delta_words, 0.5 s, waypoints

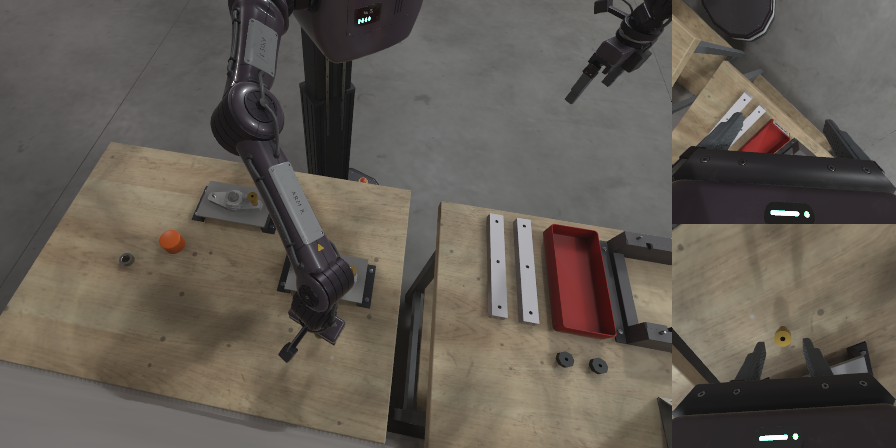R -31 817 154, 0 100 0, -86 0 51, 50. L 588 546 638, 0 100 0, 88 0 48, 110. Base. Camera 896, 1 89 46, 100 -1 0

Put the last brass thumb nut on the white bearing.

R right 3 down 45 near 1 tipaway 0 close 40 L near 1 tipaway 0 B500500500
